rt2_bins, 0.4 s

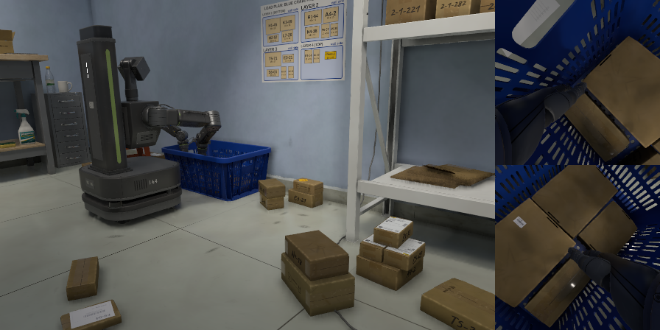R 500 37 142, -2 72 -69, 3 -69 -72, 31, tips 58 73 73, 28 113 89, 5 121 93, -18 114 89, -40 96 77. L 499 129 141, -1 -72 -70, 0 -70 72, 31, tips 58 -74 73, 28 -113 88, 5 -122 93, -18 -115 89, -39 -96 78. Base. Camera -935 -1794 673, 70 68 -22, 69 -72 -3

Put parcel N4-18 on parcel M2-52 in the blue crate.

0 129 128 198 128 128 128 157 128 128 128 128 128 128 128 128 128 128 128 128 128 128 128 128 128 198 128 128 128 157 128 128 128 128 128 128 128 128 128 128 128 128 128 128 128 128 128 128
